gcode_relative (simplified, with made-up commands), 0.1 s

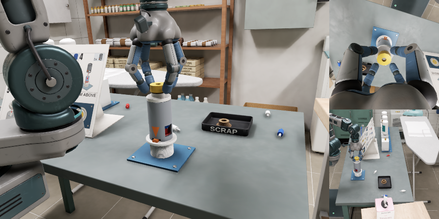R 392 -224 190, 0 0 -100, 48 88 0, 53, tips 0 -36 157, 35 0 158, 0 36 158, -36 0 157. Base. Camera -99 -521 328, 82 47 -33, 48 -87 -5

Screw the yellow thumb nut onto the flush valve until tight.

G91 G1 X-0.3 Y-0.1 Z-0.5 A0.0 B0.1 C12.5 S52.7
